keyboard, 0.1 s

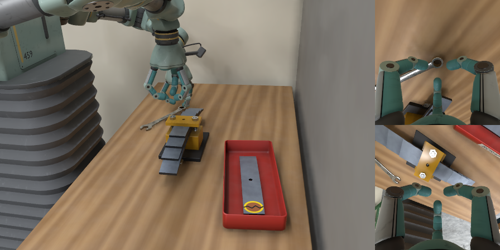R -60 356 901, 0 100 0, -21 0 -98, 27, tips 0 -22 132, 19 11 132, -18 11 132. L -43 499 1208, 5 100 7, 60 -8 80, 40, tips 0 28 132, 24 -14 133, -25 -14 133. Base. Camera 1368, -2 44 90, 100 4 0

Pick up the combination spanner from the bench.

L> a1 f2 e1 x1
